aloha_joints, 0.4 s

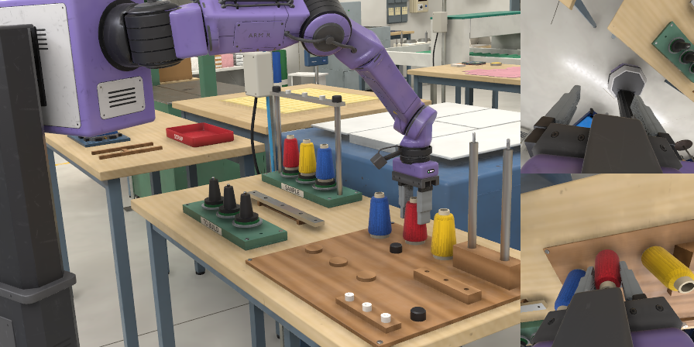R joints 97 45 24 57 -27 -55 28, 534 -510 61, -1 0 -100, -42 -91 0, 44. L joints 170 87 25 131 -34 -124 86, 360 330 364, 0 0 -100, 0 -100 0, 94. Torso joints 838. Base. Camera -784 -1088 534, 77 58 -25, 59 -81 -6
[2.973, 1.513, 0.443, 2.292, -0.594, -2.158, 1.508, 1.00, 1.689, 0.784, 0.422, 0.999, -0.473, -0.954, 0.496, 0.47, 0.838, 0.000, 0.000, 0.000]

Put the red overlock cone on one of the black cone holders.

[2.976, 1.522, 0.442, 2.294, -0.594, -2.167, 1.514, 1.00, 2.016, 0.866, 0.312, 1.275, -0.603, -1.024, 0.668, 0.37, 0.839, 0.000, 0.000, 0.000]
